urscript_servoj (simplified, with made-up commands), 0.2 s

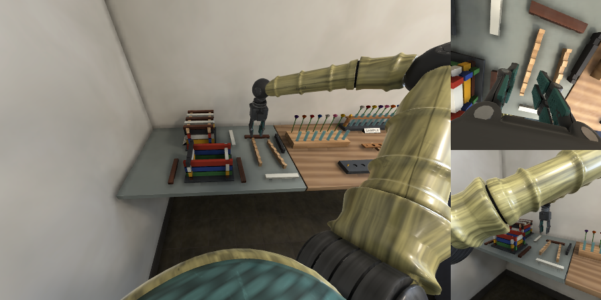R joints 148 59 22 105 112 72 -130, 671 -495 153, -1 -2 -100, -41 -91 2, 39. Torso joints 544. Base. Head -26 41. Camera 126 -38 621, 68 -33 -66, -44 -90 0
servoj([2.5812, 1.0295, 0.3808, 1.8404, 1.9528, 1.2489, -2.2628])
rq_move(167)
set_torso([0.544])
set_base([0.000, 0.000, 0.0000])
set_head([-0.4578, 0.7167])

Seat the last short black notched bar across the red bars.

servoj([2.6051, 1.0831, 0.3278, 1.7956, 1.9155, 1.2590, -2.3359])
set_base([0.000, 0.000, -0.0003])
